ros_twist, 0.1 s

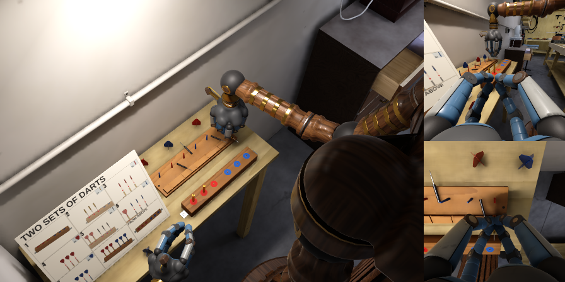R 637 -148 66, 0 0 -100, -71 -71 0, 2, tips 0 -11 178, 11 1 178, 1 11 178, -11 -1 178. L 445 247 110, 43 -90 -2, -63 -31 71, 13, tips 0 16 179, 16 0 179, 0 -17 179, -16 0 179. Base. Camera 46 575 1431, 37 -40 -84, -70 -71 3

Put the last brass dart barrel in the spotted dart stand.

right_twist: {linear: {x: 0.004, y: 0.023, z: 0.045}, angular: {x: 0.00, y: 0.00, z: 0.00}}
right_gripper: {position: 0.000}
right_thumb: {thumb_x: 0.000, thumb_y: -0.035, thumb_z: 0.020}
right_index: {index_x: 0.045, index_y: -0.005, index_z: 0.030}
right_middle: {middle_x: -0.004, middle_y: 0.048, middle_z: 0.030}
right_ring: {ring_x: -0.048, ring_y: 0.003, ring_z: 0.030}
left_twist: {linear: {x: 0.000, y: 0.000, z: 0.000}, angular: {x: 0.00, y: 0.00, z: 0.00}}
left_gripper: {position: 0.013}
left_thumb: {thumb_x: 0.000, thumb_y: 0.000, thumb_z: 0.000}
left_index: {index_x: 0.000, index_y: 0.000, index_z: 0.000}
left_middle: {middle_x: 0.000, middle_y: 0.000, middle_z: 0.000}
left_ring: {ring_x: 0.000, ring_y: 0.000, ring_z: 0.000}
cmd_vel: {linear: {x: 0.000, y: 0.000}, angular: {z: 0.00}}
